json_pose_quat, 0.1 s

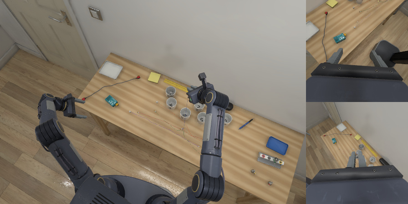R 604 -137 516, 50 49 -71, 70 -71 0, 9. L 451 440 242, 30 -53 -79, -87 -50 0, 88. Camera 60 -153 1502, 39 15 -91, 29 -96 -4
{"right": {"position": [0.604, -0.137, 0.516], "rotation": [0.144, -0.857, -0.350, -0.351], "gripper": 0.009}, "left": {"position": [0.451, 0.440, 0.242], "rotation": [0.163, 0.819, -0.474, 0.280], "gripper": 0.088}}

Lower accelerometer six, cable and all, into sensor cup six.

{"right": {"position": [0.613, -0.126, 0.560], "rotation": [0.140, -0.857, -0.338, -0.363], "gripper": 0.006}}
